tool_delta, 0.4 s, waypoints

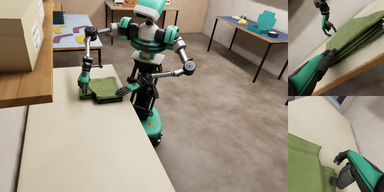R -353 862 1300, -8 100 1, 0 1 -100, 47, tips 15 16 124, 24 78 125, 6 78 125, -10 40 66, -21 39 59. L -45 934 1363, -24 96 -13, 88 27 39, 30, tips 55 -104 74, 26 -143 97, 4 -153 102, -18 -145 97, -40 -122 85. Base. Camera 1748, 5 56 83, 100 -9 0

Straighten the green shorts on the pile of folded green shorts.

R502501516502502501501t500500500i500500500m500500500r499501499l500500500 L500506508494501500485i500501501m501517515r500501500l500500500 B500500500
